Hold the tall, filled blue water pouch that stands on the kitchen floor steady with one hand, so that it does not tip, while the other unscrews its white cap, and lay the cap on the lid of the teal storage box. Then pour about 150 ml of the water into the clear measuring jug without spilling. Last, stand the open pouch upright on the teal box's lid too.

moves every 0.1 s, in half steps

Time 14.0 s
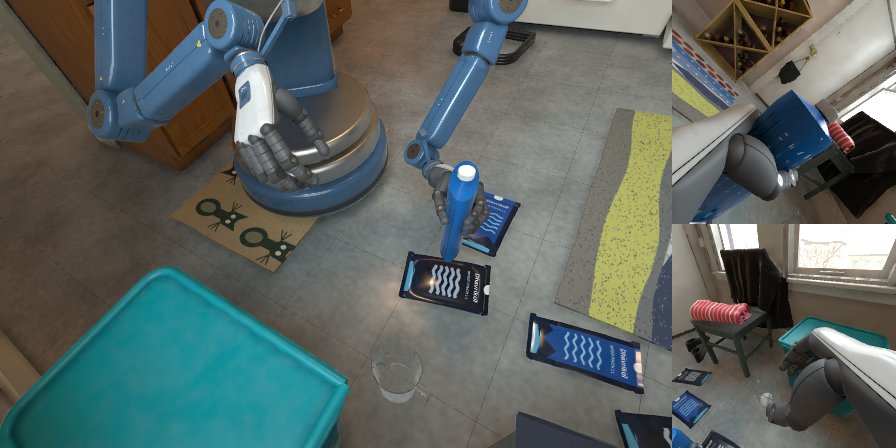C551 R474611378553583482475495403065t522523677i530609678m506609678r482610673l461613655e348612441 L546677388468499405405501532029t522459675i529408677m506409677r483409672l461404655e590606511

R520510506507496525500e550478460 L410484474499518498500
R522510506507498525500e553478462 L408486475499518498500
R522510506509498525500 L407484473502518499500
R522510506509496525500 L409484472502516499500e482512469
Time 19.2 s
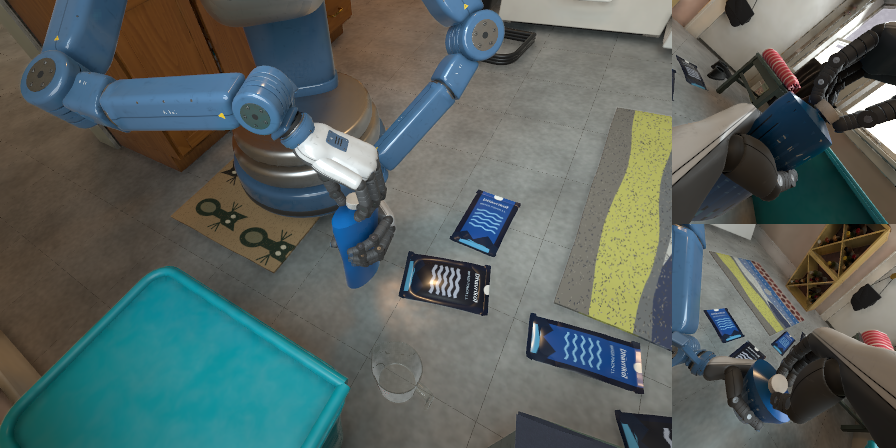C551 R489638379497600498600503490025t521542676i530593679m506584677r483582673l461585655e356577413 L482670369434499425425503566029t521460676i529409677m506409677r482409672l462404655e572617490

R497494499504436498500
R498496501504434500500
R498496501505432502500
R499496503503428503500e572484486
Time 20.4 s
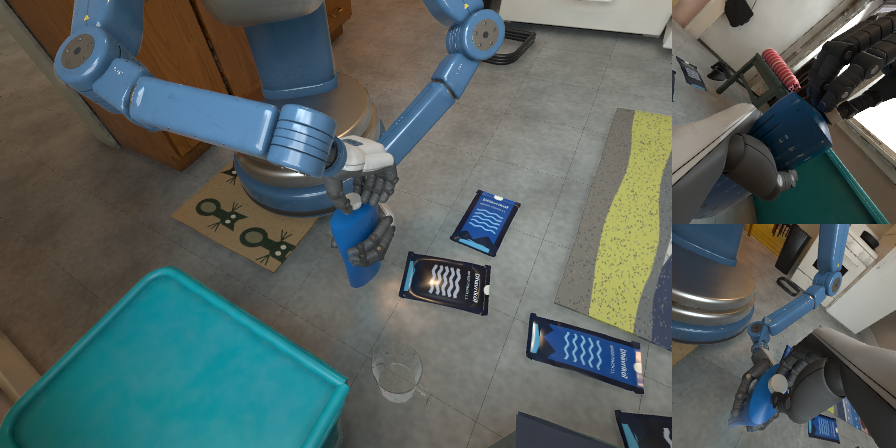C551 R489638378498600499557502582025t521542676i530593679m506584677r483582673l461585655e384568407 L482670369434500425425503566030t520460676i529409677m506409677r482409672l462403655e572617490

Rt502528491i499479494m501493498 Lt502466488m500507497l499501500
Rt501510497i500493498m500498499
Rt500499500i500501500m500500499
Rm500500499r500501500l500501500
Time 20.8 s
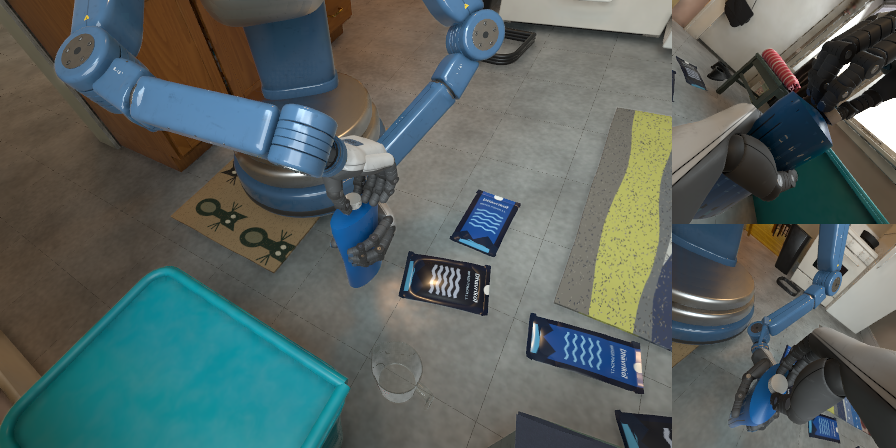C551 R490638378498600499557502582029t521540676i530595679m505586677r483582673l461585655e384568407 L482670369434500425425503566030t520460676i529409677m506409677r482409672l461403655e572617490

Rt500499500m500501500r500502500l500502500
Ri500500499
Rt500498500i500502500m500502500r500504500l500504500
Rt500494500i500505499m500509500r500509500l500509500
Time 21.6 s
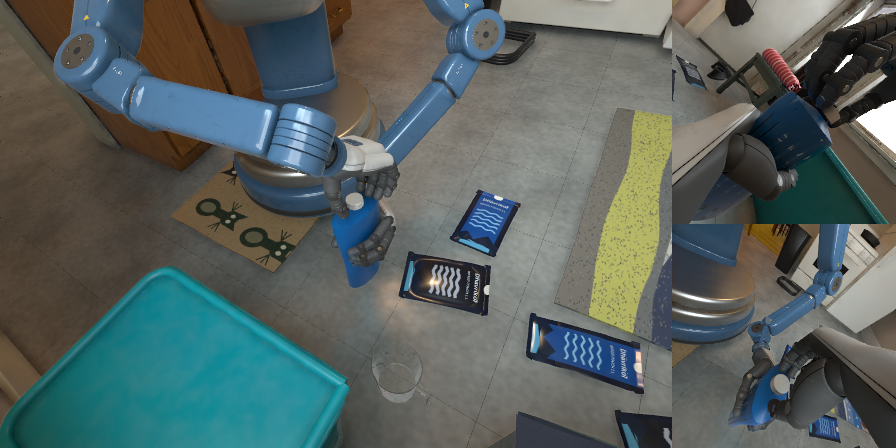C551 R489638379498600499557502582055t521529676i530607678m506605677r482603673l461605655e384568407 L482670369434499425425503566029t521460676i529409677m506409677r482409672l461403655e572617490

Ri500497500 Lr501507498l499502500
Ri500498500
hold
hold
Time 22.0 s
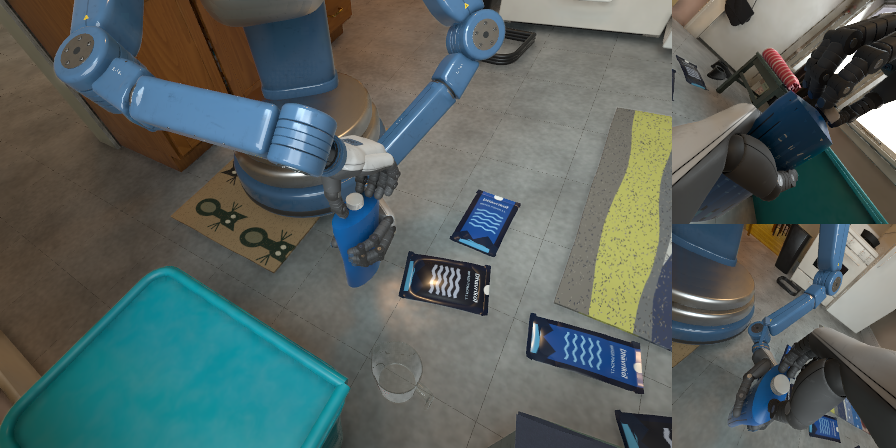C551 R489638379498600499557502582053t521529676i530604678m506604677r482604673l460607655e384568407 L482670369434499425425503566029t521460676i529409677m506409677r482409672l461404655e572617490

R499498503500502500500
R499498503500514500500
R498498501499530498500e465504500
R497498499497550499500 Ll500502500
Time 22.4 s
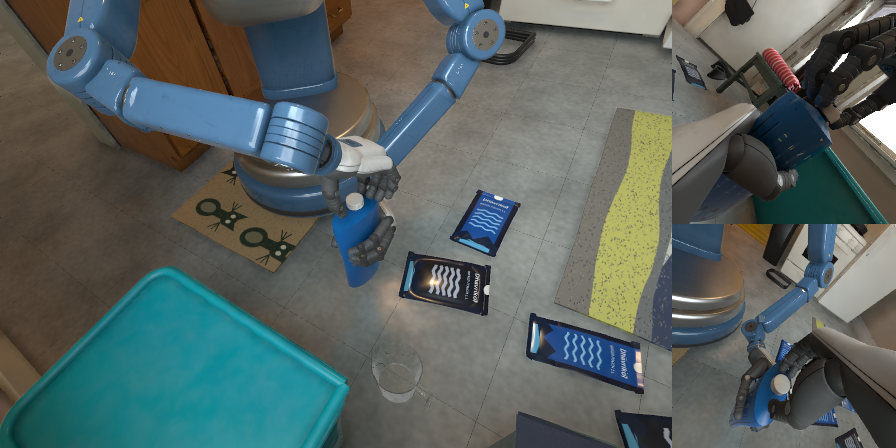C551 R489638378497600499569503572053t521529676i530604678m506604677r482604673l461607655e380569407 L482670369434499425425503566029t521460676i529409677m506409677r482409672l461404655e572617490

R498496501497566499500
R499496503498572496500
R499496503498570496500
R498496501497568497500e436502508
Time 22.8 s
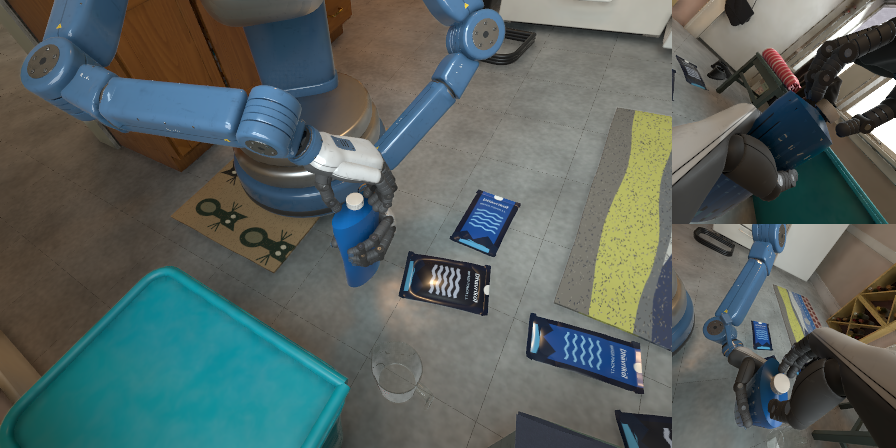C551 R489638379496600500596504528053t521529676i530604678m506604677r482604673l461607655e365571408 L482670370434499425425503566029t521460676i529409677m506409677r482410672l461404655e572617490

R499496503496566495500e447512512
R499496503496564495500
R501496502497562497500
R501496502497562497500
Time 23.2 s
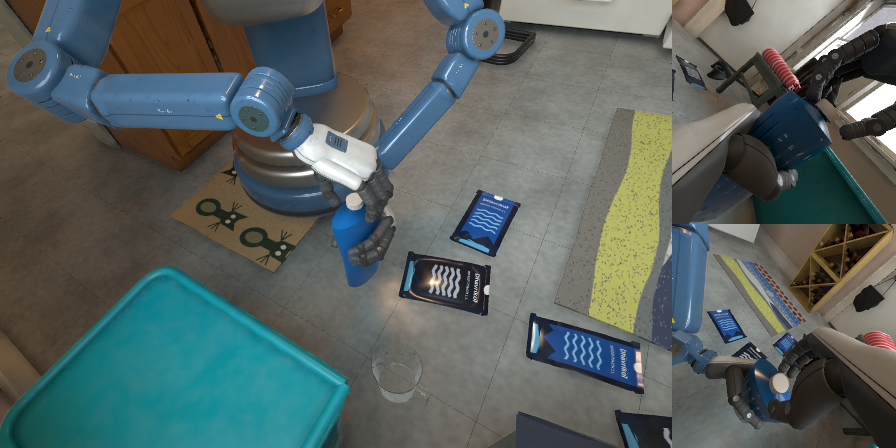C551 R489638378497600500598503481053t521529676i530604678m506604677r482604673l461607655e356572410 L482670369434499425425503566029t521460676i529409677m506409677r482410672l461404655e572617490

R501496502497562497500
R499498503497562499500
R499498503496566500500
R501498502496572500500
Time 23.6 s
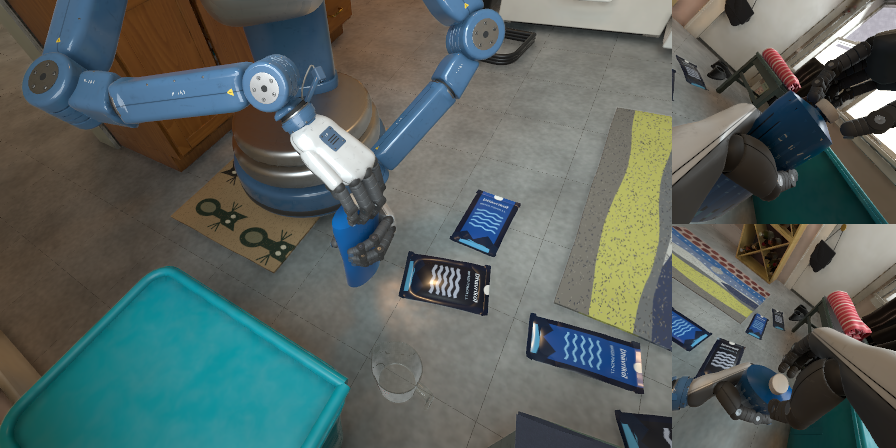C551 R489638379498600500578501437053t521529676i530604678m506604677r482604673l461607655e355579414 L482670369434499425425503566029t521460676i529409677m506409677r482410672l461404655e572617490

R501496502496578500500
R503496501496588502500 Ll501503500
R501498502495594502500e590544515
R503498503495590502500
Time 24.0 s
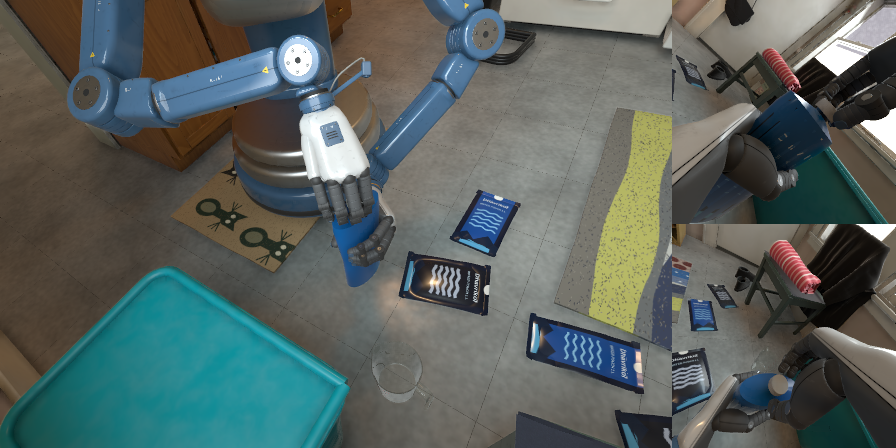C551 R489638379499600500524500403053t521529676i530604678m506604677r482604673l460607655e367589418 L482670369434499425425503566029t521460676i529409677m506410677r482410672l461405655e572617490

R501496502495578504500
R501496502497560503500
R501496502497542503500e560508507
R501498502497522503500
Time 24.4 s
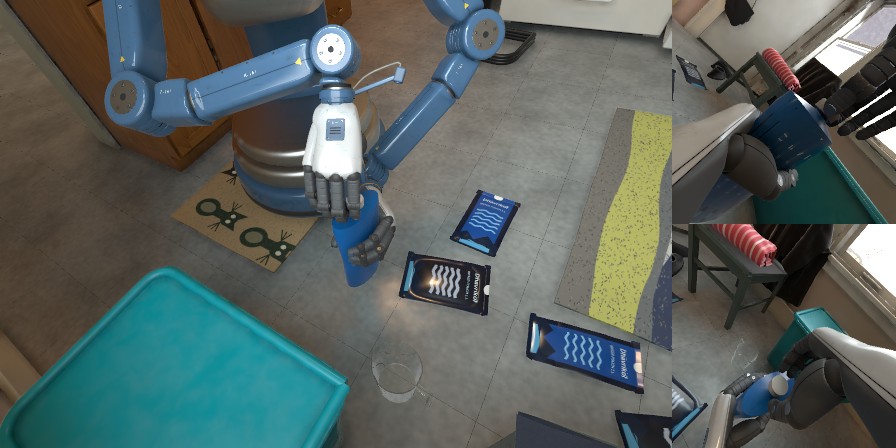C551 R489638379499600499484499401053t521529676i530604678m506604677r482604673l461607655e382595421 L482670369434499425425503566029t521460676i529409677m506410677r482410672l461405655e572617490

hold
hold
R498496501501500502500t500499500m500501500l500499500
R498498501t500502500i500497500m500497500r500496500l500495500
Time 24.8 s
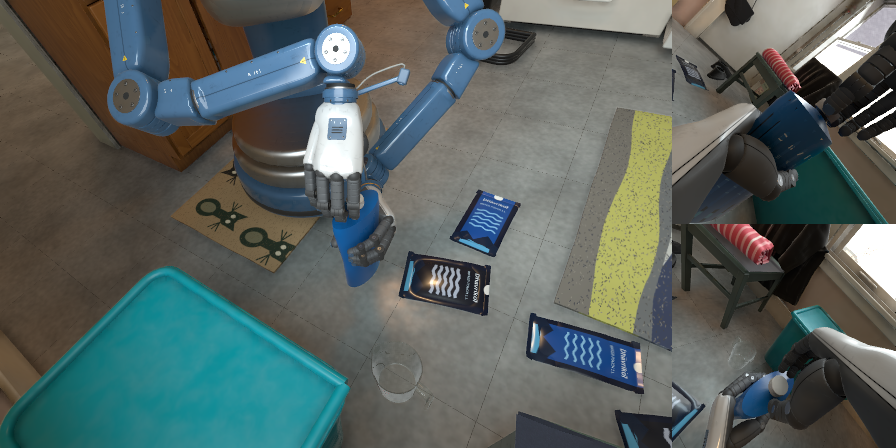C551 R489638379498600499483499402054t521529676i530604678m506605677r482604673l460606655e384595421 L482670369434499425425503566029t521460676i529409677m506410677r482410672l461405655e572617490

R498500501499500498500t500504500i500496500r500495500l500494500
Ri500496500m500496500r500495500l500494500
Rt500503500i500496500m500496500r500495500l501495500
Rt500503500i500496500r500495500l501495500
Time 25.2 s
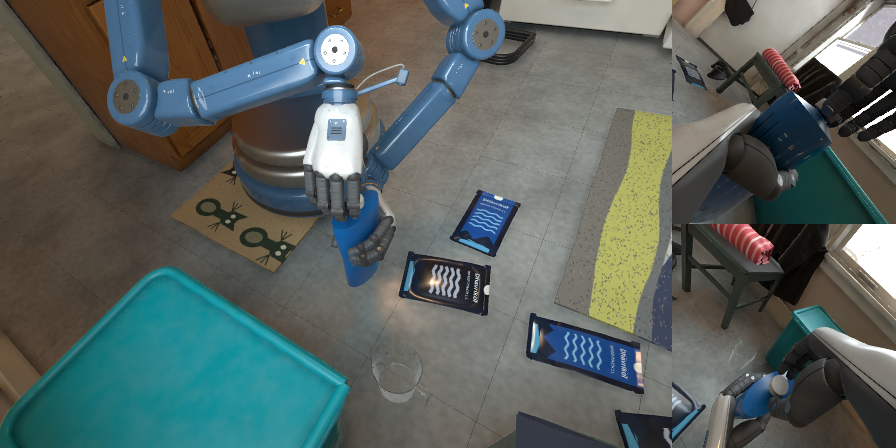C551 R489639379498600499483498402044t521533676i530599678m506600677r483598673l461599655e383595421 L482670369434499425425503566029t521460676i529409677m506410677r482410672l461405655e572617490

Ri500496500m500496500r500495500l500495500
Rt500503500i500496500m500496500r500495500l500495500
Rt500503500i500496500r500495500l500495500 Lt500467489
Rt500503500i500496500m500496500r500495500l500495500
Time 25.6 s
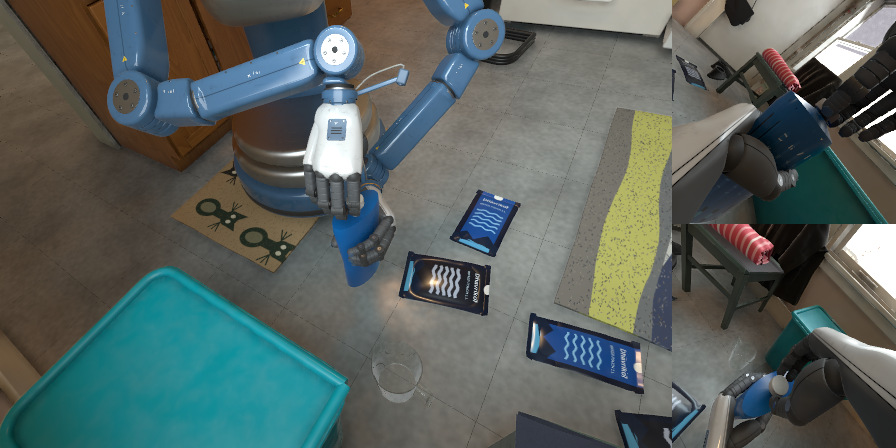C551 R489638379498600499483498402037t521536676i530593678m506595677r483591673l461593655e383595421 L482670369434499425425503566029t521460676i529409677m506410677r482410672l461405655e572617490

Rt500503500i500496500m500496500r500495500l500495500
Rt500499500i500499500r500495500l500496500
R501498502500498500500i500501500m500496501r500495500l500495500
R501498502500490500500i500501500m500496501r500495500l500495500
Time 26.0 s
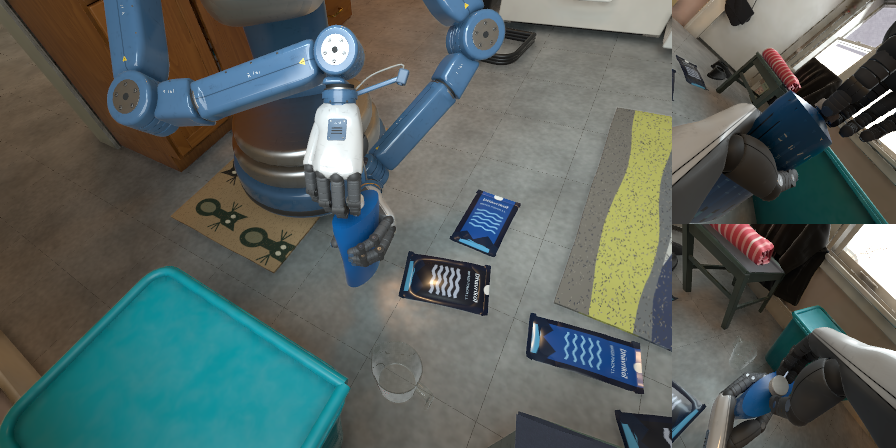C551 R489639379498600499484498401035t521536676i530593678m506591678r483585673l461587655e383595421 L482670369434499425425503566029t521460676i529409677m506410677r482410672l461405655e572617490

R498498501500478500500m500496500r500495500l500495500
R498498501500458500500m500495500r500495500l500495500
R498498501502442499500m500495500r500495500l500495500e434476483
R498498501502428499500m500495500r500495500l500495500
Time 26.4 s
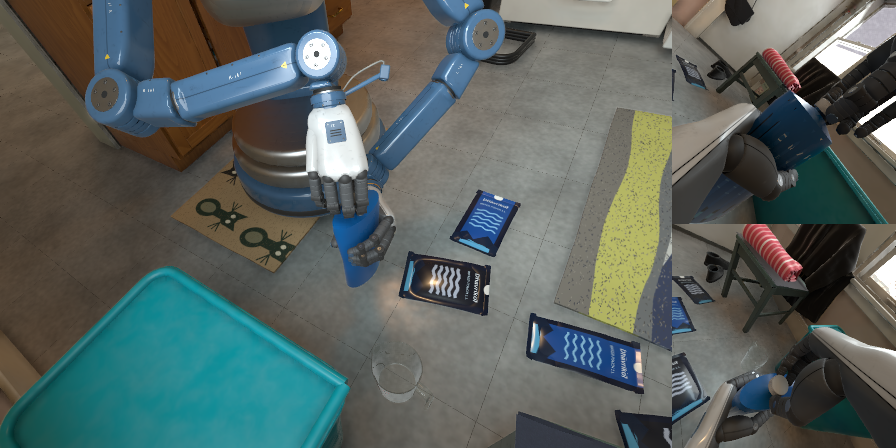C551 R489639378497600498518499402032t521535676i530593678m506585678r483579673l461580655e374592419 L482670370434499425425503566029t521460676i529409677m506410677r482410672l461405655e572617490

R498496501504418498500t501508499i500496499m500499499r500505500l500506500
R499496503504412498500t502524495i499488497m500497498e418456483
R499494503504412498500t504537488i499480494m500494496
R498494501503418497500t504537487i499478493m500491496
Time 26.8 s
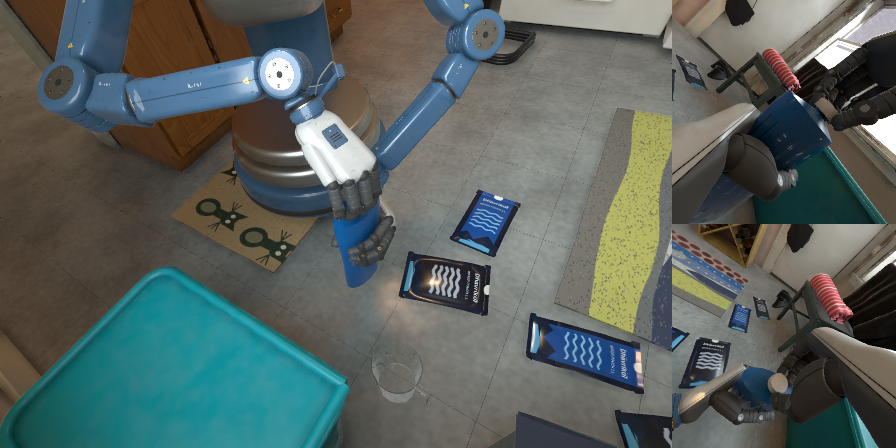C551 R489639379496600498573502432025t521543676i530594678m506584677r483584673l461587655e359582415 L482669370434499425425503566029t522460676i529409677m506410677r482410672l461405655e572617490

R498496501505426496500t504537487i499474492m500488496
R497496503505432496500i499473491r500497500l500498500e477450482
R499496503504436498500e490442476
R498494501504440498500i499472491
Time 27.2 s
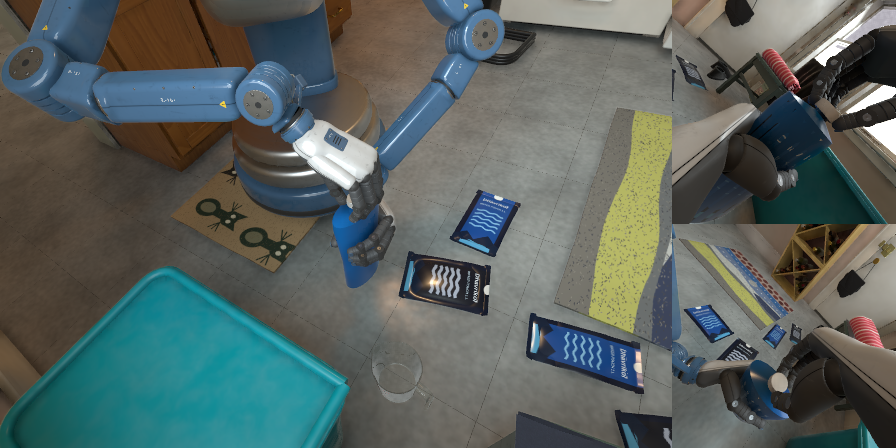C551 R489639379497600497597503475023t521543676i530594679m505581677r483582673l461585655e354571410 L482670370434499425425503566029t521460676i529409677m506410677r482410672l461405655e572617490

R498494501504442498500
R498494501504440498500
R499496503504440498500
R501496502504438500500
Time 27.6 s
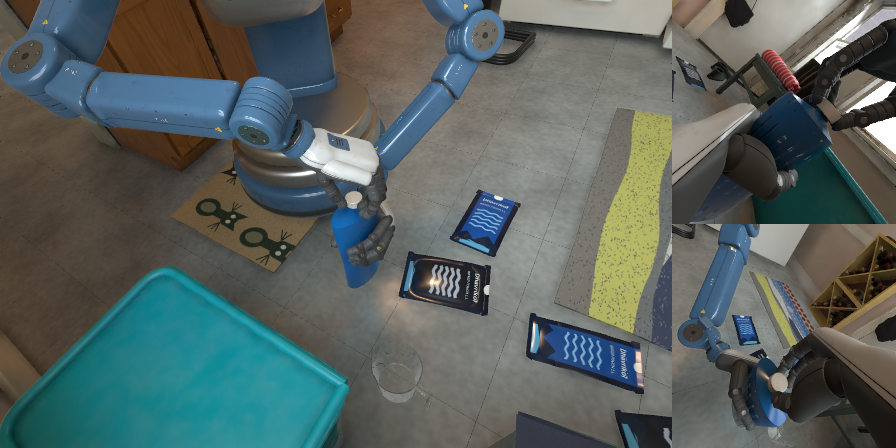C551 R489638379499600498598502519023t521544676i531594679m505581677r483581673l461585655e358568408 L482669370434499425425504566029t521460676i530409677m506410677r483410672l461405655e572617490

R499496503503434503500
R499496503503430503500 Lm501506498r501507497l500503499
R499498503503426503500e586492493
R500496500501430502500
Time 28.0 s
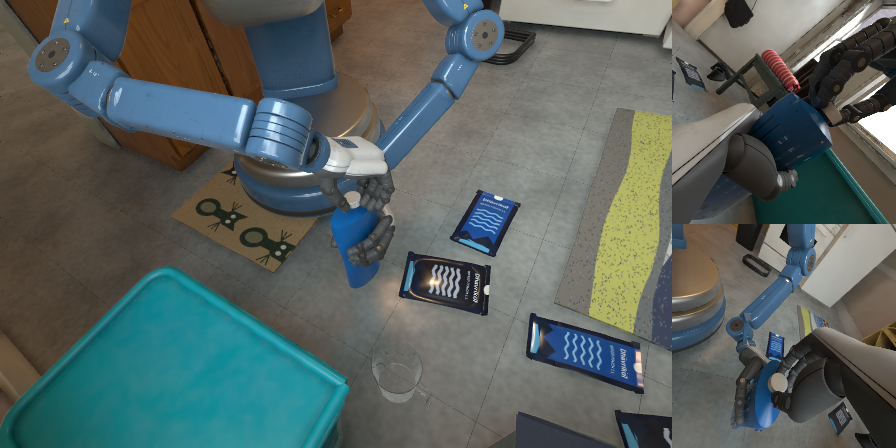C551 R489638379499600499575501566023t521544676i531594679m505581677r483581673l461585655e372568407 L482670370434499425425504566029t521460676i530410677m507410677r483409672l461404655e572617490

R500496500501444502500
R498496501502462504500
R498492501500482504500
R498488501
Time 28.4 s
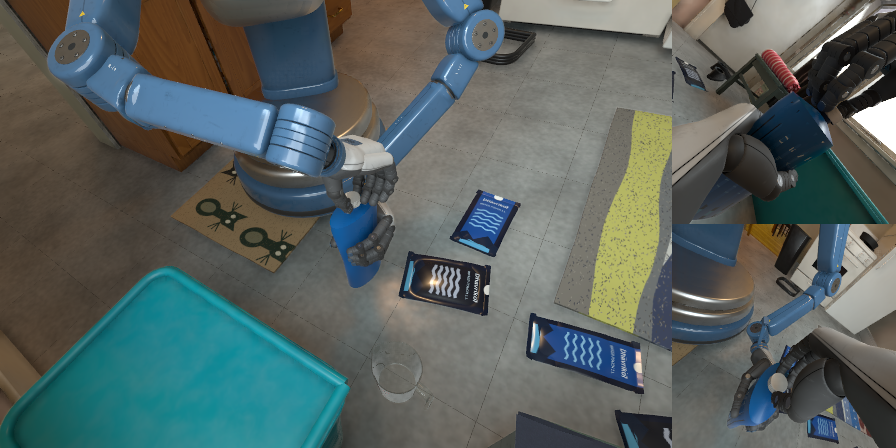C551 R489638379499600499557502582023t521543676i531594679m505581677r483581673l461585655e383566406 L482669369434499425425504566029t521460676i530410677m507410677r483409672l462404655e572617490

R498484501
R498480501
R499478503
R499478503 Li499517494r500506498l499502500
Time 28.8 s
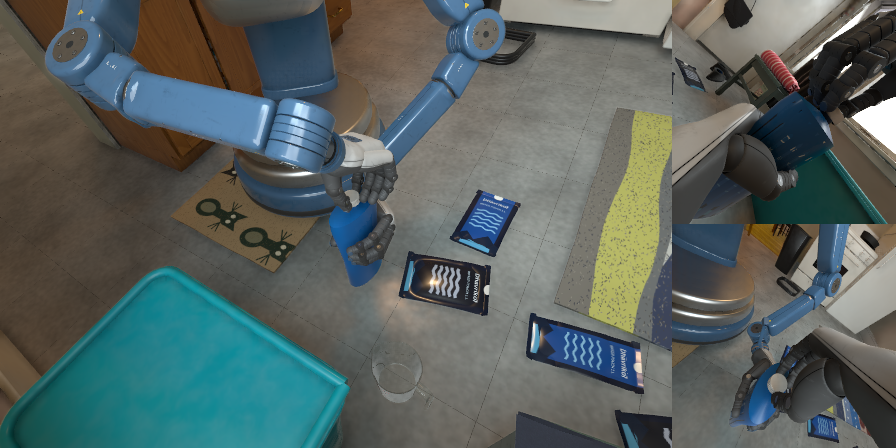C551 R489636379498600499557502582023t520543676i531593679m505581677r483581673l461585655e383565406 L482668369434500425425504566029t521460676i530410677m507410677r483409672l462404655e572617490

R501480502
hold
Rt506537486m501492496
hold
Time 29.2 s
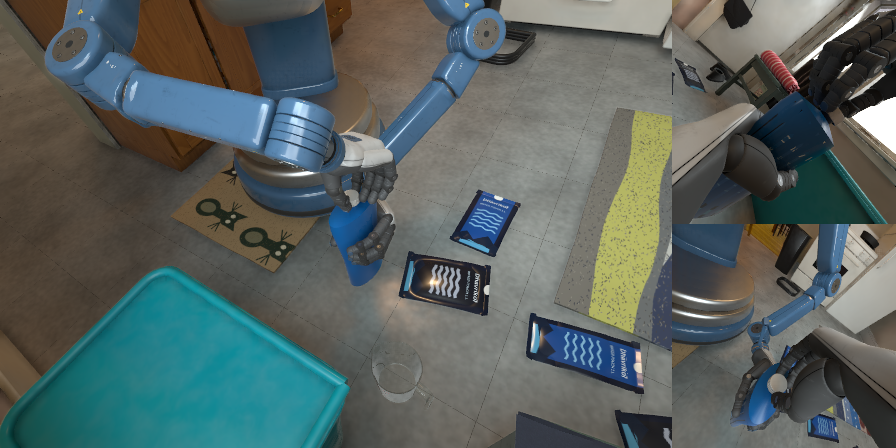C551 R489636378498600499557502582023t520543676i531593679m505581677r483581673l461585655e383565406 L482668369434500425425504566029t521460676i530410677m507410677r483409672l462404655e573617490

R502488504t504523493i498483495m501495498
R502496504t501504499i500497499m500499499e504496498
R501502502t500499500i500501500m500501500r500501500l500501500e504498500
R498504501e504500500
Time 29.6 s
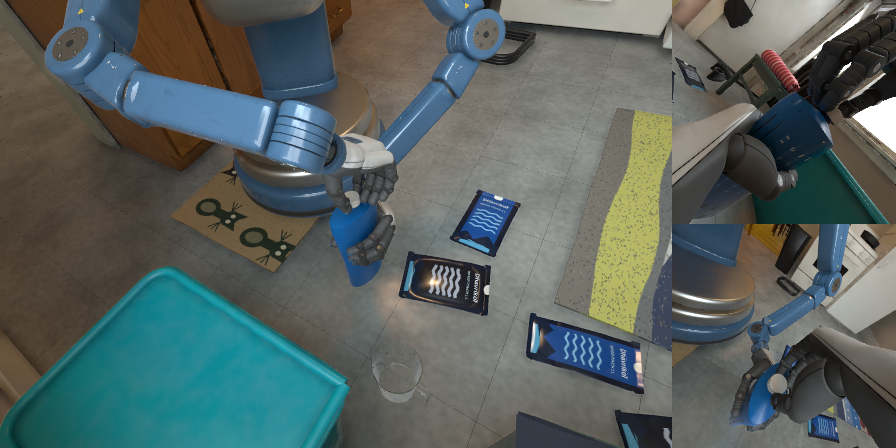C551 R489637379498600499557502582027t520540676i531595679m505582678r483582673l461585655e383565406 L482669369434500425425504566029t521460676i529410677m507410677r483409672l461404655e572617490

R498502501t500500499i500501500m500501500r500502500l500502500e505504502 L500502500
Rr500502500l500502500
R498498501500506500500t500497500i500503500m500504500r500505500l500505500
R499496503499518498500t501494500i499506499m500512499r500510500l500510500
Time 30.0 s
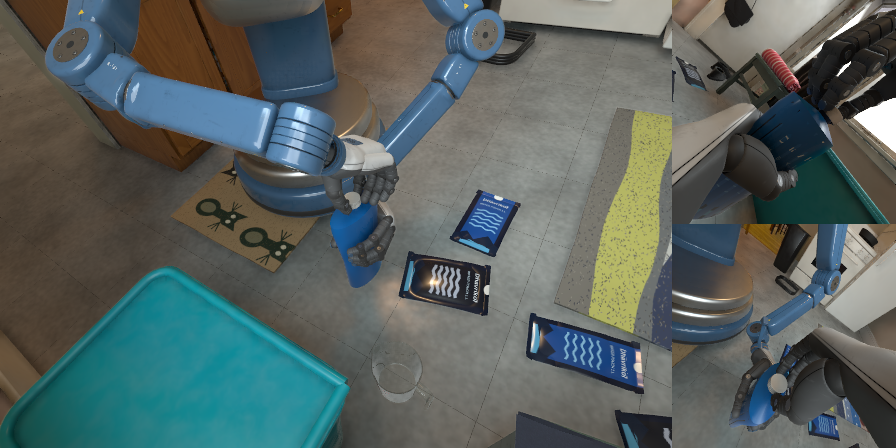C551 R489638379498600499560502580031t520539676i531597679m505585678r483586673l461589655e383565406 L482670369434500425425504566029t520460676i529410677m507410677r482409672l461404655e572617490

R499496503499536498500t501491501i499509499m501513499r500512500l500513500
R496498502497556499500t501492500i499508499m501517498r500513500l501514500
R497498499497570499500t501496501i500504500m501511501r500511500l500510500e422508506
R498498501498572496500t500499500i500499500m500506501
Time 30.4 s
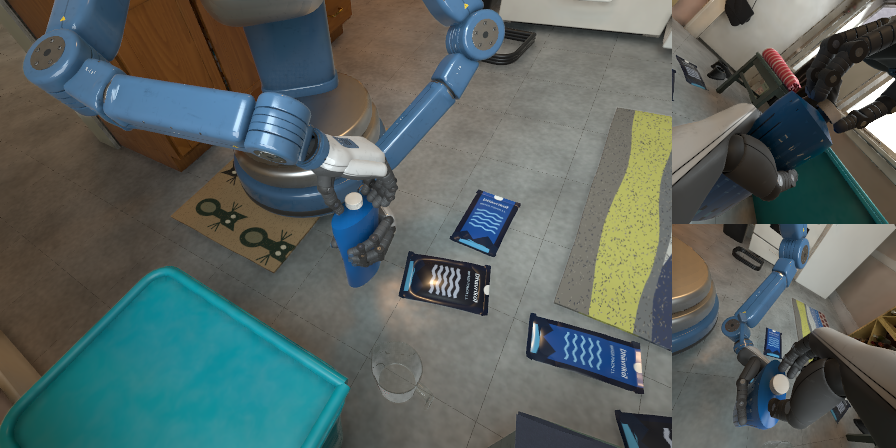C551 R489638378496600499587504549053t521530677i530606678m506604677r482601673l461605655e371567407 L482670369434499425425503566029t521460676i529409677m507409677r482409672l461404655e572617490

R499496503498570496500m500500501l500502500 L498496501502500499500
R499498503498568496500i500497500
R499496503496564495500m500499500
R498496501496560495500e459510511 L501496502
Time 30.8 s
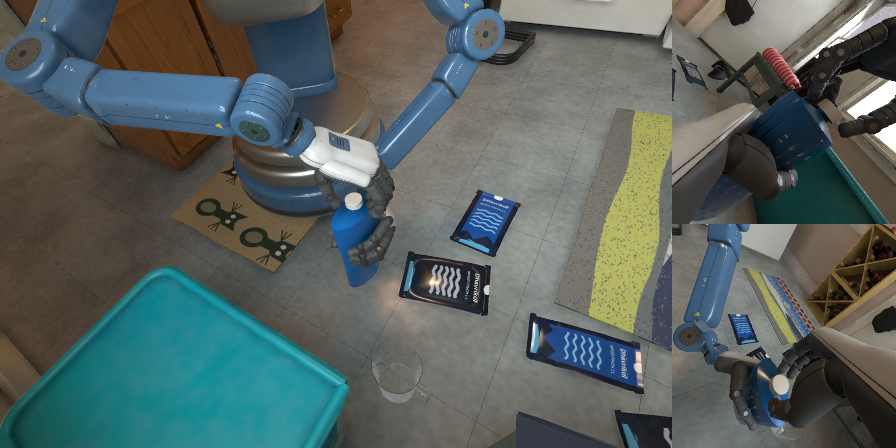C551 R489638379497600499600503502050t521531676i530602678m506603677r482603673l461606655e358567408 L482670369434500425425502566029t521460676i529409677m507409677r482409672l461404655e572617490

R499496503497558497500
R499496503497560497500 Lt502467489m500506498l501503499
R502496504497560497500
R501498502497560497500
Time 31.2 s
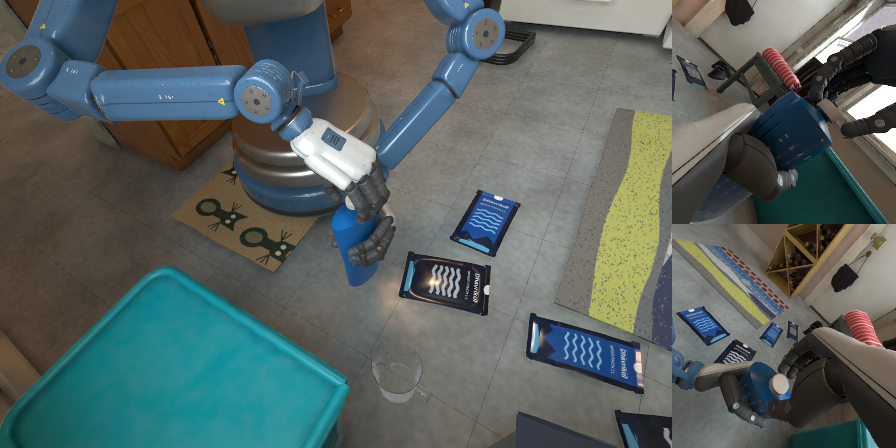C551 R489638379498600499591502459050t521531676i530602678m506603678r482603673l461606655e353570410 L482670370434500425425503566029t521460676i529409677m506410677r482409672l461405655e572617490

R501498502497566499500
R502498504497572499500
R502496504496578500500
R502498504496586500500e567546512
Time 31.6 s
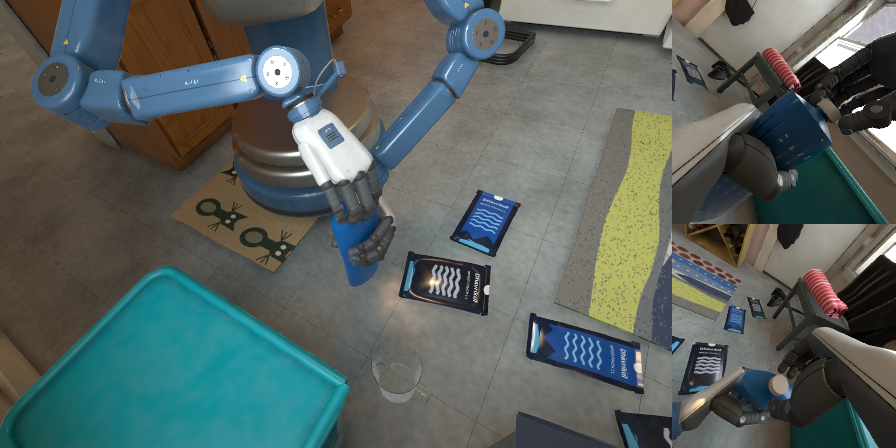C551 R489638379499600500556500417050t521531676i530602678m506603678r482603673l461606655e358580414 L482670370434500425425503566029t521460676i529409677m506410677r482409672l461405654e572617490

R501498502496594502500
R503496501496590502500
R503496503495578502500e595530513
R502496504495562504500
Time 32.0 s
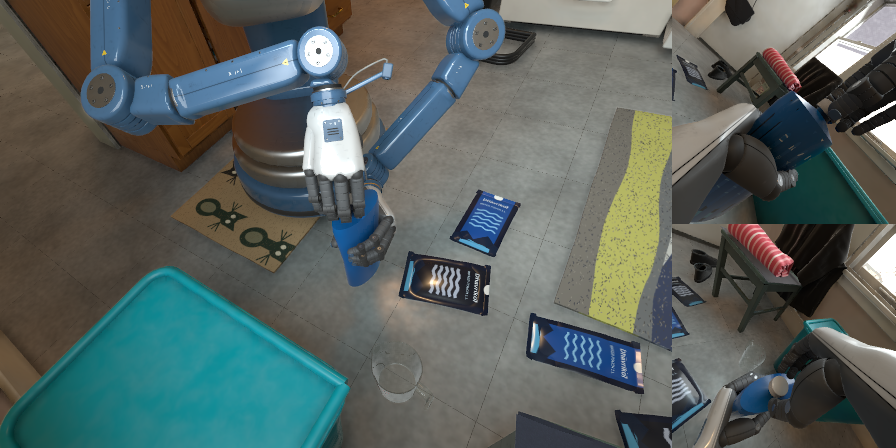C551 R489638379500600499497499400050t521531676i530602678m506603678r482603673l461606655e375589417 L482670370434500425425502566029t521460676i529409677m506410677r482409672l461405654e572617490

R502498504497542503500
R501498502499522503500
hold
hold
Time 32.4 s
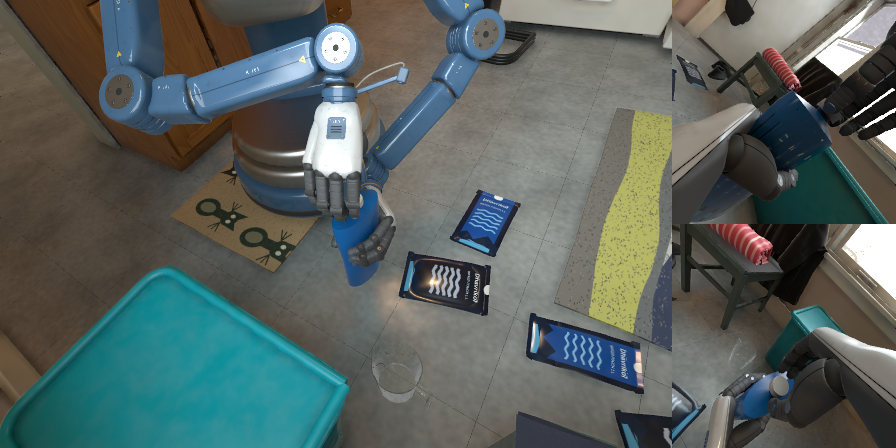C551 R489638379498600499482499402050t521531676i530602678m506603678r482603673l461606655e383591419 L482670370434500425425503566029t521460676i529409677m506410677r482409672l461405654e572617490

hold
R498498501499500503500t500501500i500498500m500499500r500498500l500498500 Lt501467489l502502500
R498500501498500505500t500504500i500495500m500496500r500495500l500495500
R498498501500500504500i500495500r500495500
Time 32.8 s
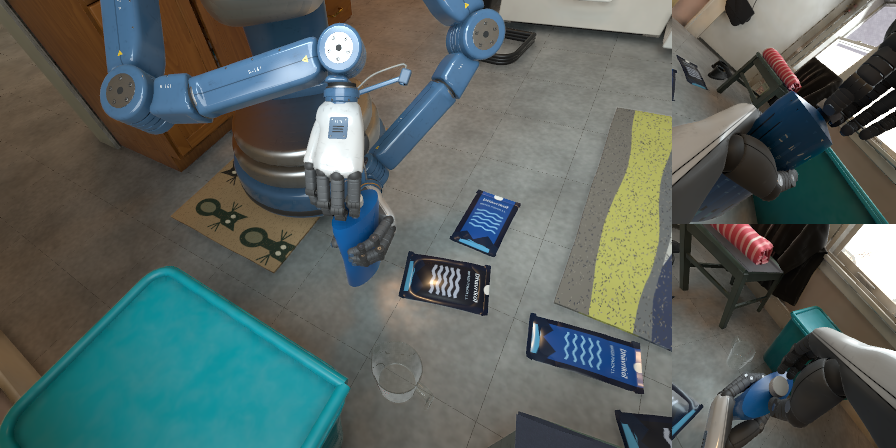C551 R489638379496600498483497402045t521533676i530599678m506600678r483600673l461603655e384591418 L482670370434500425425503566029t521460676i529409677m506409677r482409672l462405655e572617490

Rt500504500i500495500m500496500r500495500l500495500
R498498501t500504500i500495500m500496500r500495500l500495500
Ri500495500m500496500r500495500l500495500
Rt500504500i500495500m500496500r500495500l500495500
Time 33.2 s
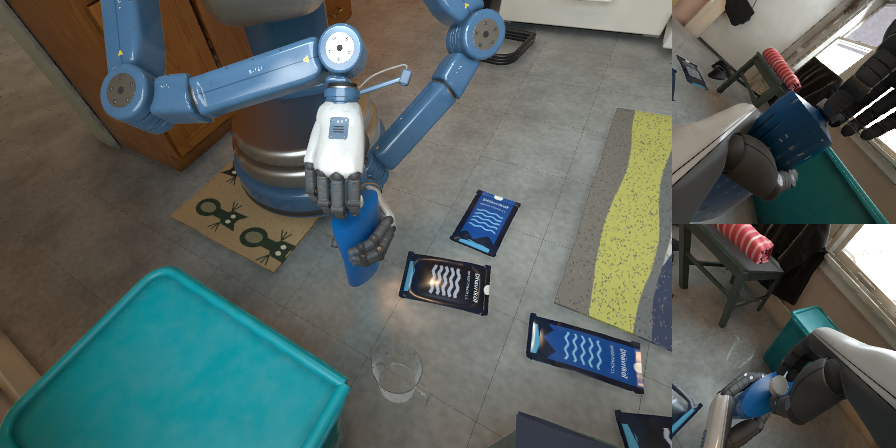C551 R489638379496600499482498402036t521537677i530593678m506595677r483594673l461597655e384591418 L482670370434500425425502566029t521460676i529409677m506409677r482409672l462405655e572617490

Rt500498500i500495500m500496500r500495500l500495500
Ri500499500m500496500r500495500l500495500
R499498503500498500500m500496501r500495500l500495500
R499498503500488500500m500496500r500495500l500495500
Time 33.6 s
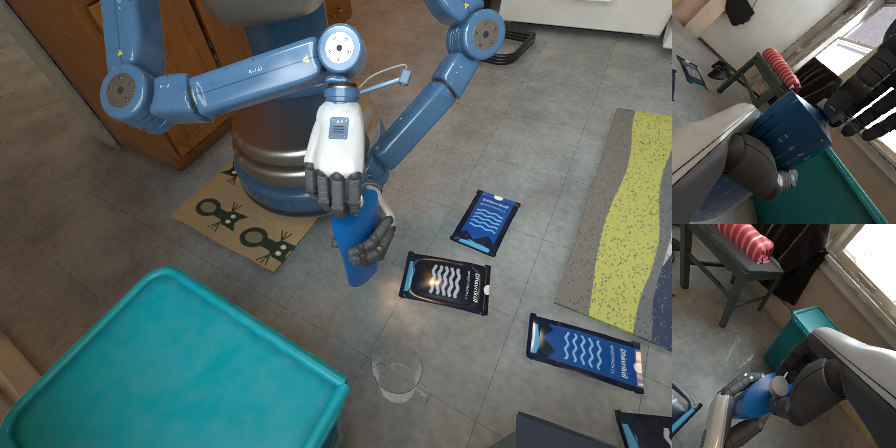C551 R489638379495600499484498401035t521535677i530592678m506591678r483588673l461591655e384590418 L482670370434499425425503566029t521460676i529409677m506409677r482409672l462405655e572617490

R498496501500476500500m500495500r500495500l500495500
R498496501502460499500m500495500r500495500l500495500e454480485
R500496500502442499500m500495500r500495500l500495500
R498496501504428500500m500495500r500495500l500495500
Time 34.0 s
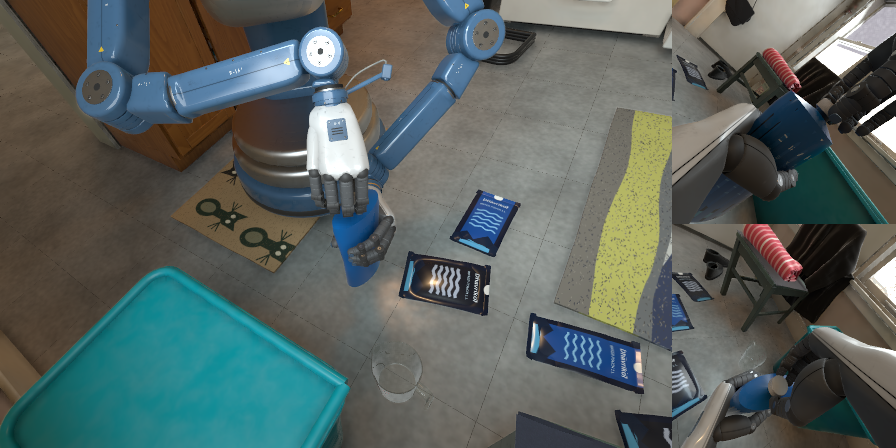C551 R489638379494600498518499402032t521535676i530592678m506584678r483581673l461584655e375587416 L482670370434499425425502566029t521460676i529409677m506409677r482409672l462405655e572617490

R498496501506418499500m500495500r500495500l500495500e417460484
R499494503505414498500m500495500r500494500l500495500 L497496499
R498494501505414498500t501510499i499495499m500499499r500503500l500503500
R498494501505418498500t502525494i499487496m500496497
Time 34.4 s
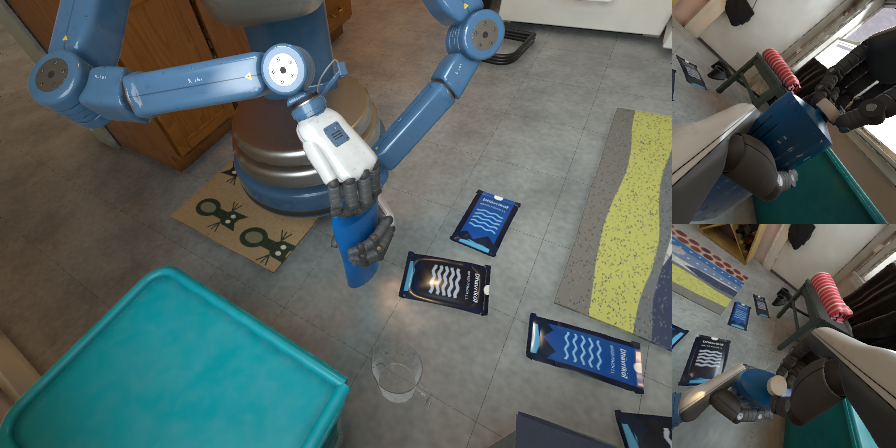C551 R489638379493600498573504431028t521537676i530592678m506582678r483578673l461582655e360578412 L482670370434499425425503566029t521460676i529409677m506410677r482409672l462405655e572617490

R498494501507424495500t504538488i499480493m501492495e459454487
R498494501507432495500t504538486i499477492m501489495e474442481 L500496500
R498494501505438498500t504537487i499474492m501487495
R498494501505440498500i498473491r500498500l500498500
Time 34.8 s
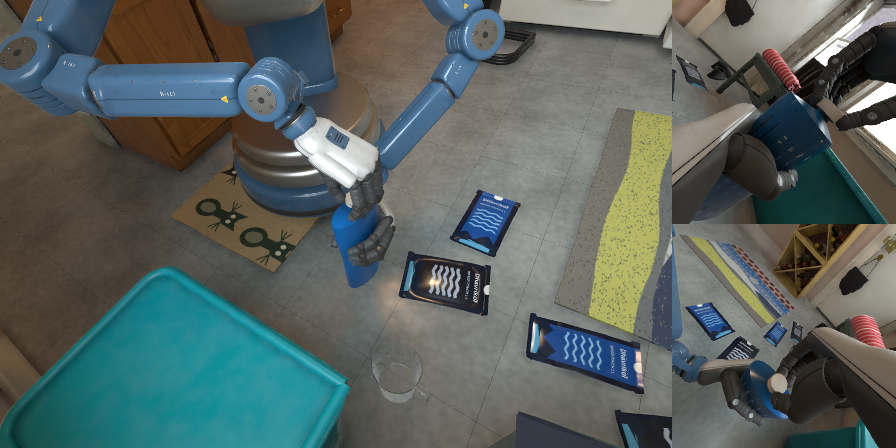C551 R489638379494600498597505475024t521542675i531593679m506582678r483582673l460585655e355566408 L482670370434499425425503566029t521460676i529409677m506410677r482409672l462404655e572617490

R498494501505440498500i498472491 Ll500502499
R500494500505442498500
R501496502504442498500
R499496503504438500500
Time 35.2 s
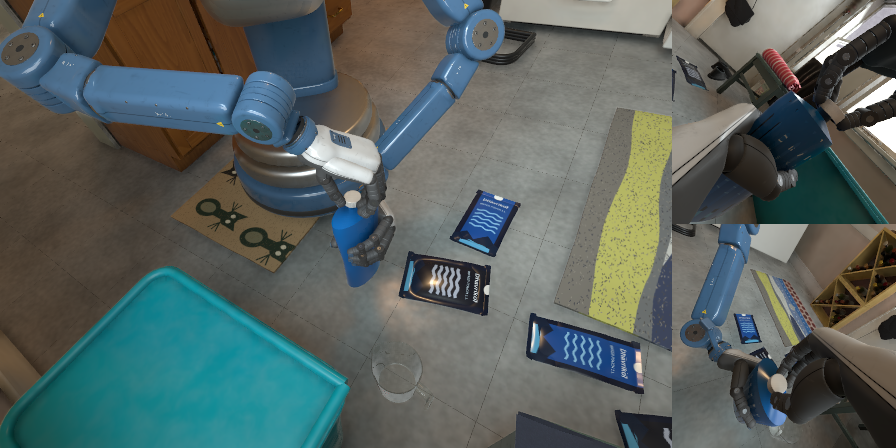C551 R489637379496600497598505519024t522542676i530593679m506581678r483580673l460583655e359564407 L482670369434500425425503566029t521460676i529409677m506409677r482409672l461404654e572617490

R499496503504434500500
R501496502505430502500
R498498501505426502500
R500498500503430503500
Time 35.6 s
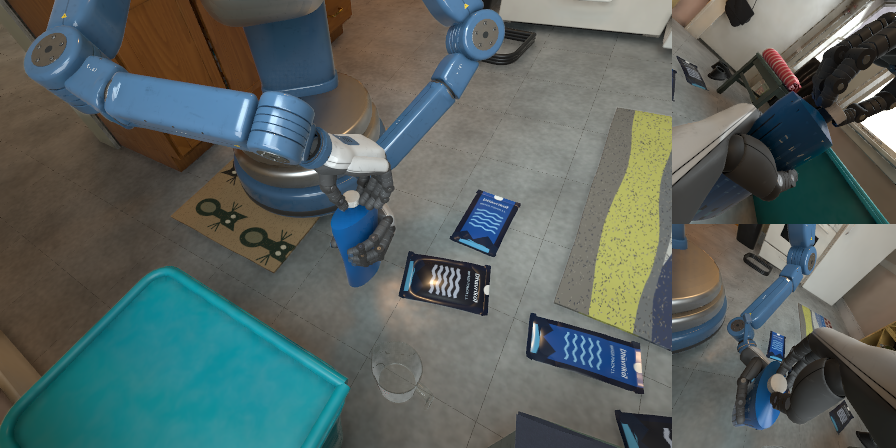C551 R489637379497600498575503566024t522542676i530593679m506581678r483580673l460583655e372566406 L482670369434500425425503566029t521460676i529409677m506409677r482409672l461404654e572617490

R499498503503444503500
R498496501502462504500
R498492501500482504500
R498490501
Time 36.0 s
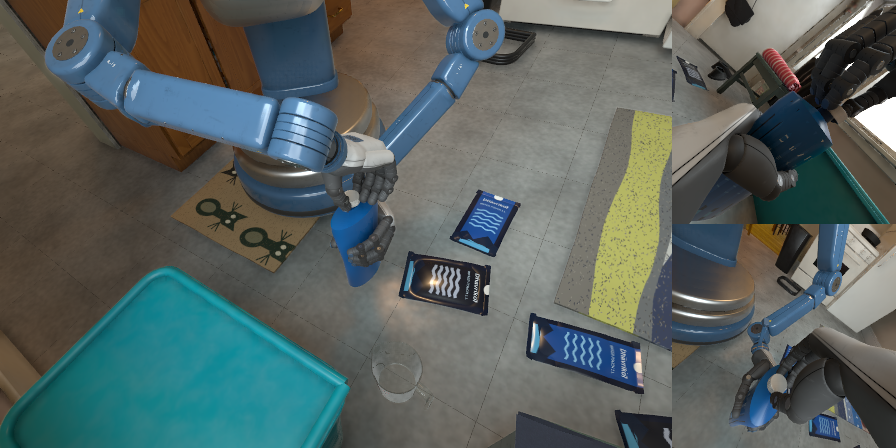C551 R489636379496600498557503582024t522542676i530593679m506581678r483580673l460583655e383565406 L482670369434500425425503566029t521460676i529409677m506409677r482409672l462404654e572617490

R498488501t501531490i499475492m501490496
R498488501t500524492i499478493m501492496
R498492501500500500500t500524493
Rt501525493
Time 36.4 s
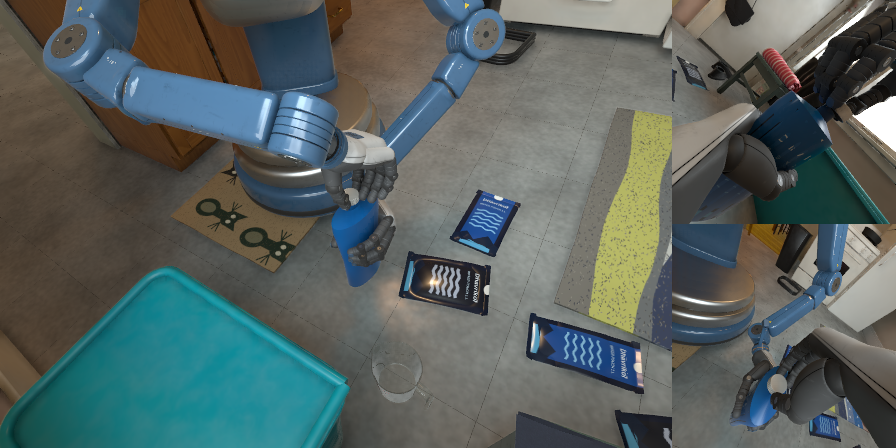C551 R489635379496600498557504582025t521541676i530592679m506581678r483580673l460583655e384564405 L482670369434500425425503566029t521460676i529409677m506409677r482409672l461404654e572617490

hold
hold
Ri499481494m500492497
hold
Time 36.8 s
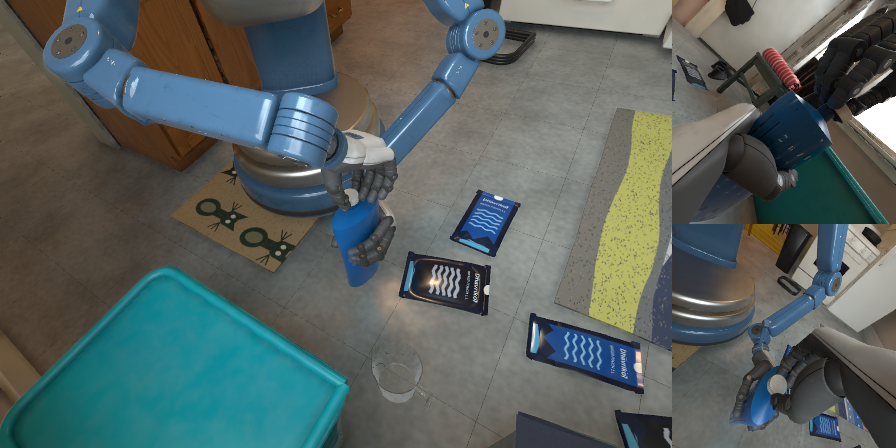C551 R489635379496600498557504582025t520540676i530592679m506581678r483580673l460583655e384564405 L482670369434500425425503566029t521460676i529409677m506409677r482409672l461404654e572617490

hold
L498498501
hold
L498496501
